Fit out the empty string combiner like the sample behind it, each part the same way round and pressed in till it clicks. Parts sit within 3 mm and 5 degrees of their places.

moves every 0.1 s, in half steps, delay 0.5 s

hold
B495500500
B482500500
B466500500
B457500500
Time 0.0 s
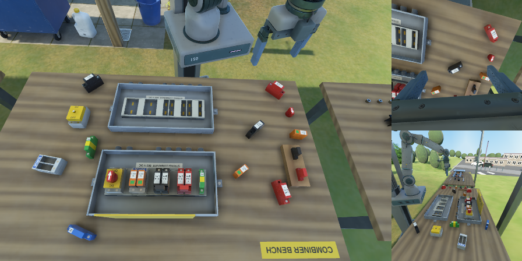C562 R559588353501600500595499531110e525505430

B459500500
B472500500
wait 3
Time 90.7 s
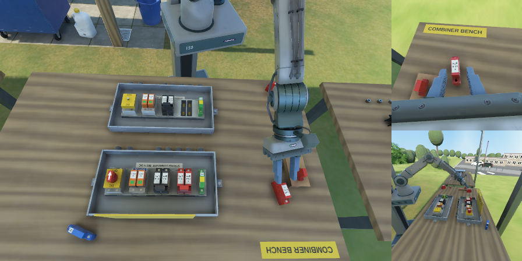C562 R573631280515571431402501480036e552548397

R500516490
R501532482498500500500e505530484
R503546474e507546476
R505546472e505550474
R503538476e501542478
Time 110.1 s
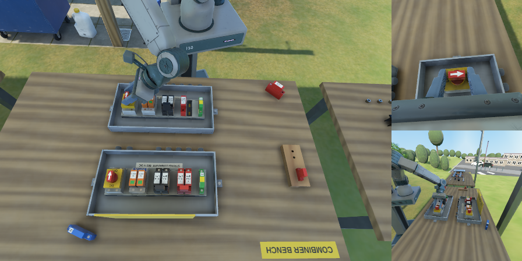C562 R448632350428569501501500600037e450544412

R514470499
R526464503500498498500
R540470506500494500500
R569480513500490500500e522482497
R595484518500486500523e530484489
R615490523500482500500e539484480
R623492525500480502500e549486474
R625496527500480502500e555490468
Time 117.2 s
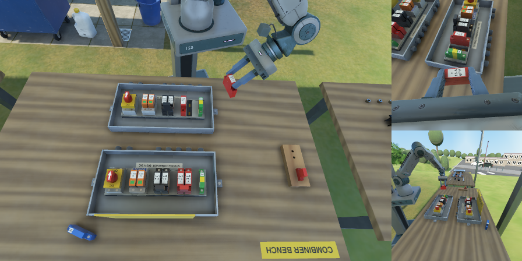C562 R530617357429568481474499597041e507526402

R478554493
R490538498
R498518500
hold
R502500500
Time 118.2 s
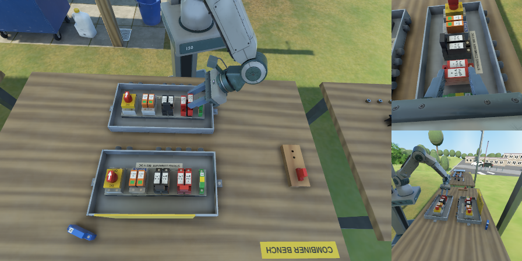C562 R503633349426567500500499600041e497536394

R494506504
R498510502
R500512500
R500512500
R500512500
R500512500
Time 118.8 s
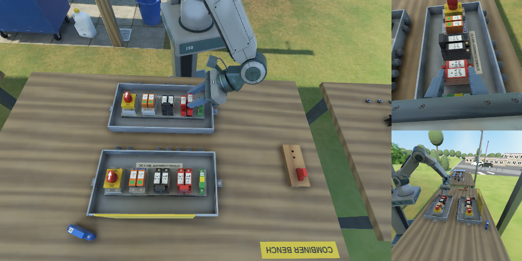C562 R502634350426567501501499600041e497536394

R500512500
R500514500
R498518500
R498522500
R498528500
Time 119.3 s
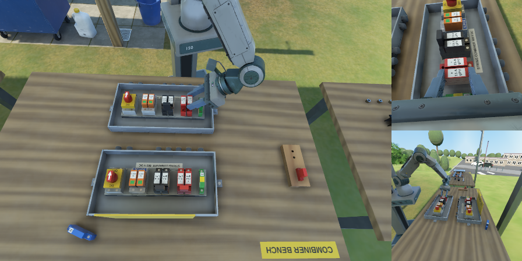C562 R502637350425567501501499600041e497538392

R500530500
R500502498500500500500
R500502500500500498500
hold
hold
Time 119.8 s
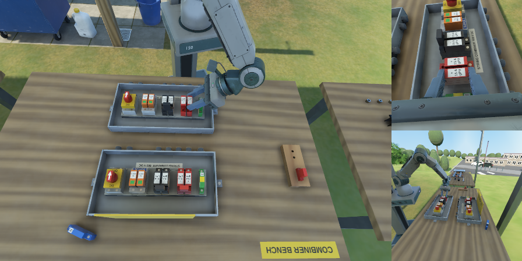C562 R502637350425566501501500600041e498539391

hold
hold
R500502500500500496510
hold
hold
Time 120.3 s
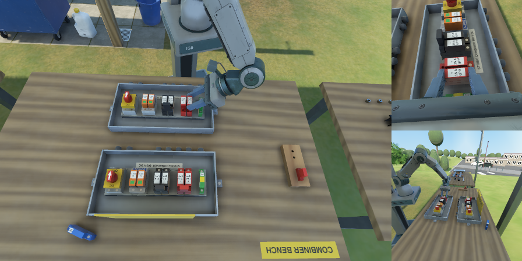C562 R502637350424565501501499600041e498538392

hold
hold
hold
R506484500
R512470500500498500500
R522464495500494500500
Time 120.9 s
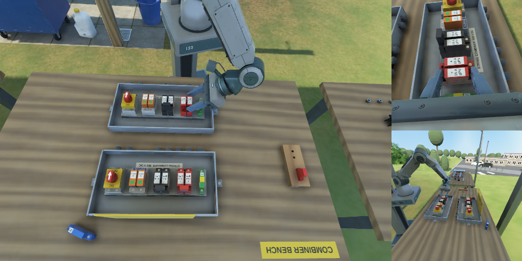C562 R502637350426567501501500600051e497538392

R532468489500490500500
R553474472500478502500e522498499
R572480457500466502478e530504493
R586486446500456502500e538508490
R592488442498452502500e540508490
R594490442498450502500e538510490
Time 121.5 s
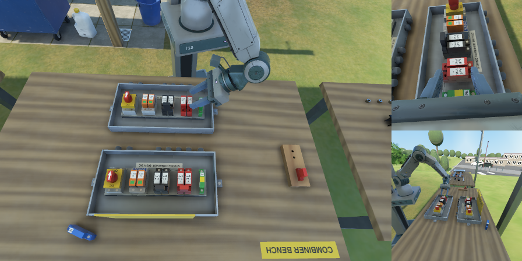C562 R506631349426567498497500600051e499535395

R594492440498450502500e536512491
R594494440498450502500e534514491
R596494440498450502500e532514491
R596496440498450502500e528514491
R596498442498450502500e526516489
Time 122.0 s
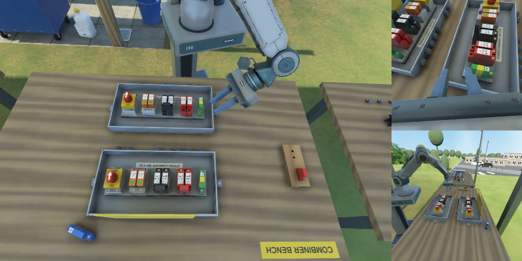C562 R527627336430565471461500592029e508536392

R596500442496450500500e522518489
R596500440496448500500
R598500440498448500500
R598500440498450500500
R596504442496450500500
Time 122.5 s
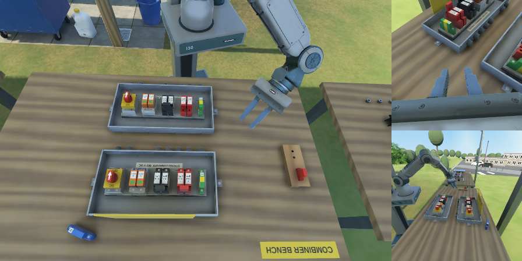C562 R551626320448564443426499567029e517541389

R592506444496452500500
R580508449498458500500
R568508455498464500500
R545510466498474498500
R525510477498486498500
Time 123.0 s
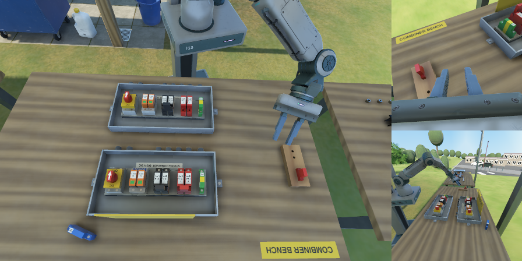C562 R576626305478562425404500529029e522546386

R507508488500494498500
R504504496500498500500
hold
hold
R498512492
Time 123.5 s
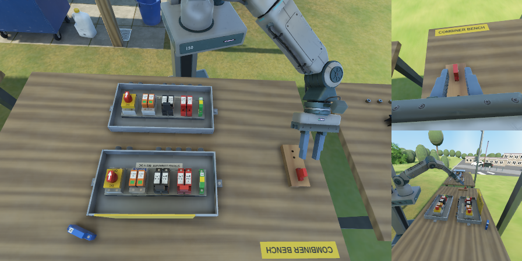C562 R591628295499560420400500502029e524553383

R495526482
R497540472
R499544466
R501538472e505542482
R499526480
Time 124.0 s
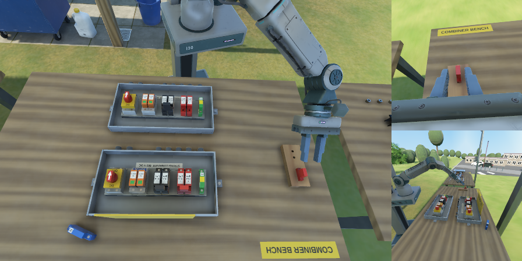C562 R591629294499560420400500501029e525554382

R498510490
R500502496
hold
R500500500500500500471
hold
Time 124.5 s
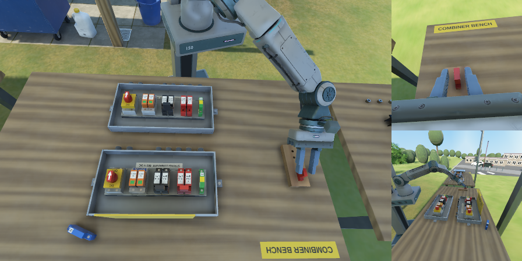C562 R591639287499561420400500501029e526563378

hold
hold
hold
hold
R500486500
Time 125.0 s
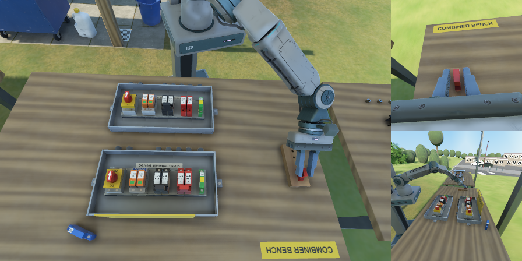C562 R591639287499560420400500501010e526564378

R498474502500502498500
R488466506500506498500
R473468515500514500500
R445472528502526500500
R422474539500536500500
R404478548500544500500
R398482552500548502500
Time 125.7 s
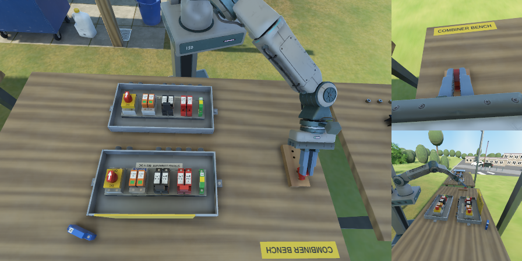C562 R590635287498560420400501503010e525561379

R396484554502550502500
R394486556502550502500
R394488558500550500500
R394490558500550500500
R394492558502550500500e470480511
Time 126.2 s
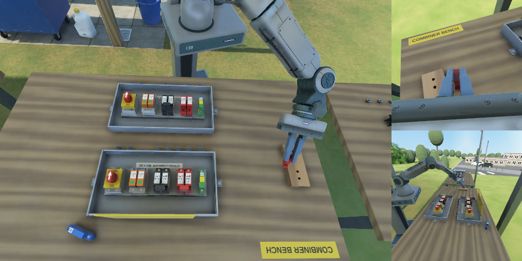C562 R571629297474560425406501533010e521551383

R394492558502550500500e468484509
R394494560500550502500e468484509
R396494562500552502500
R398496562500552500500
R398498562502550500500
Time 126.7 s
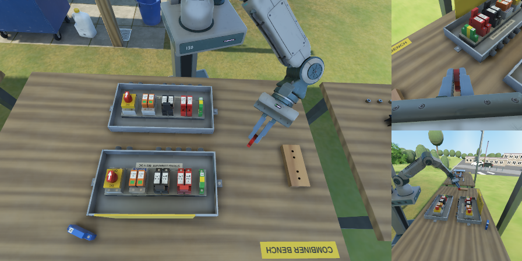C562 R545625312445561442428501569010e515543387

R398500562502550500500
R404504562502548500500e460494510
R416506553500544500500e462498506
R432510545500536502500
R453512530500524502500
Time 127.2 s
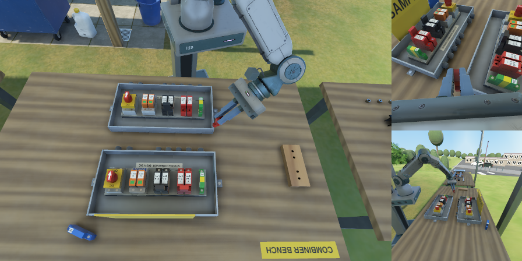C562 R519624328426561471464500593010e506538391

R473514519500514500500
R488510508
R496504502500502500500
hold
hold
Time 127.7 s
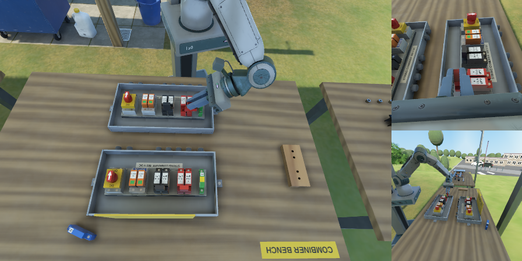C562 R500626340420560498497500600010e498537392

R500500502
R500502504
R500504508
R500506508
R500510506
R500512502
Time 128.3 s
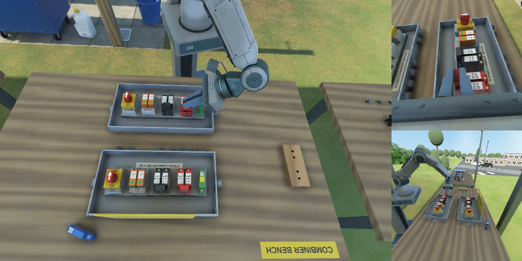C562 R498627341420561500500500600010e498537392

R500512500
R500512500
R500512500
R500512500
R500512500
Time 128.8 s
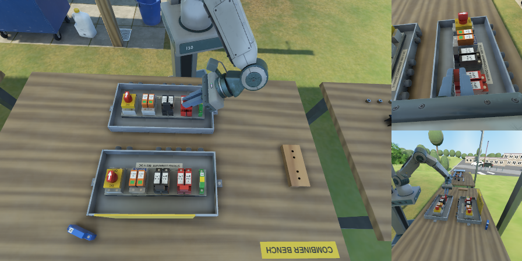C562 R498629343420560500500500600010e498538392

R500514500
R500518500
R500522500
R500528500
R500532500
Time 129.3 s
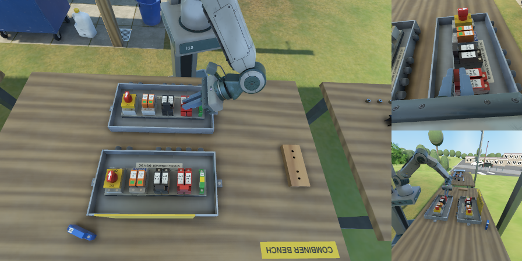C562 R498632343420560500500500600010e498539391

R500502498502500498500
hold
hold
hold
hold
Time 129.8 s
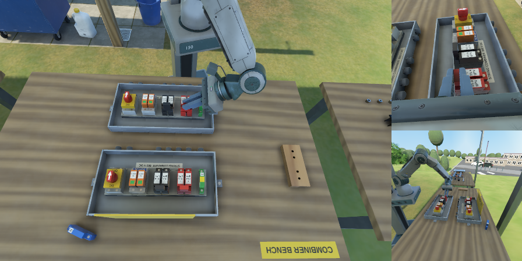C562 R498632343419559500500501600010e499540390

hold
R500502500500500498510
hold
hold
R500500500500500498500
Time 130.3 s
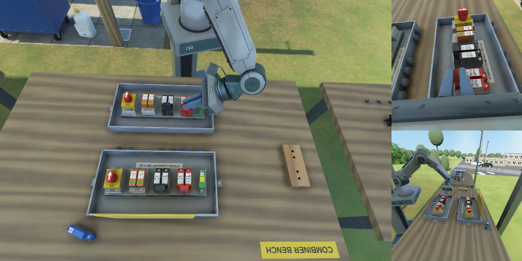C562 R498632343420559500500500600010e499540390

R504492502
R510478502
R514460503
R518444509
R515430525e500456538
R508420548e494442556
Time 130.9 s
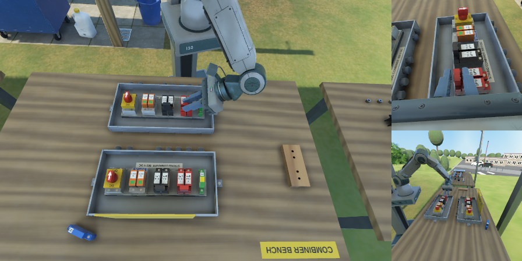C562 R498632343420560500500500600020e499539391

R498420558500500500540e495436566
R498428556500500500540e499442566
R500446542500502500540
R499464528500502500540
R499480516502500500540
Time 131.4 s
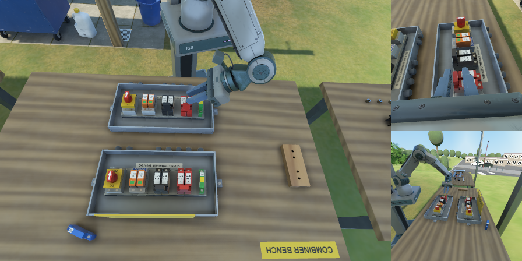C562 R502619346420560500500500600020e499529399

R500490506502500500519
hold
hold
hold
hold
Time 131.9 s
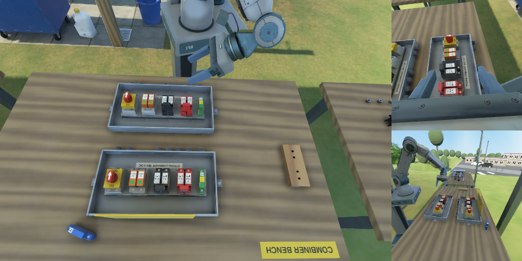C562 R502605357420561500500500600102e499519412

hold
hold
hold
hold
hold
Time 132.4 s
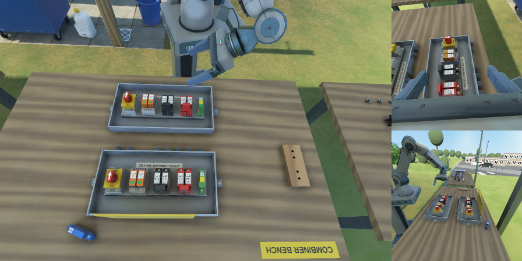C562 R502604358420561501500499600110e499519412

hold
hold
hold
hold
hold
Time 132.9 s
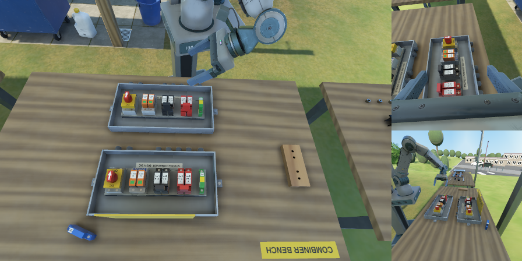C562 R502604358420561501500499600110e499519412

done
